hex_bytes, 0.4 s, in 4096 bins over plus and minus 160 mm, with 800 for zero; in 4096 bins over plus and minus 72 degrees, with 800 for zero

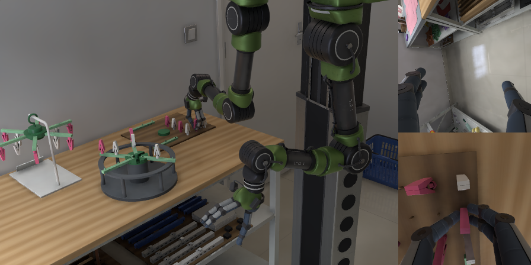R -61 923 2130, 7 100 -7, 69 -10 -72, 9, tips 0 -14 145, 12 13 147, -12 12 147. L 29 831 1162, -63 71 -32, 63 71 31, 126, tips 0 75 145, 12 -74 147, -12 -74 147. Base. Camera 955, -2 41 91, 100 5 0

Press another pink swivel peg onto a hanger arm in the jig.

7F680E77A800800800FFF8008DD7928007647AD8007547AC800800800800800800000800800800800800800800800800800800800
